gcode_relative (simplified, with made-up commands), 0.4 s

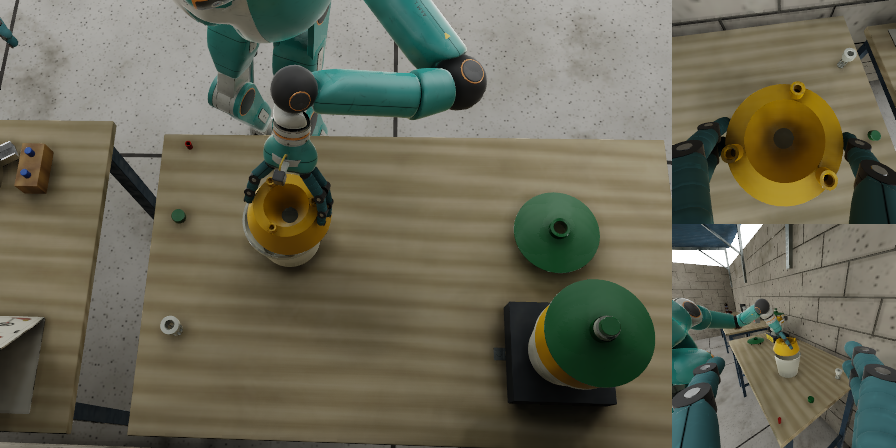R 346 -157 385, 20 98 -7, 98 -19 2, 126, tips 0 -75 146, 12 74 147, -12 74 147. L 447 322 195, 49 8 -87, 15 -99 0, 121, tips 0 70 146, 12 -65 148, -12 -70 146. Base. Camera 769 611 1318, -27 -17 -95, -41 91 -4

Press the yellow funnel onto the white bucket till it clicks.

T2 G91 G1 X3.5 Y-9.3 Z-0.8 A0.2 B0.0 C-0.4 S105.6
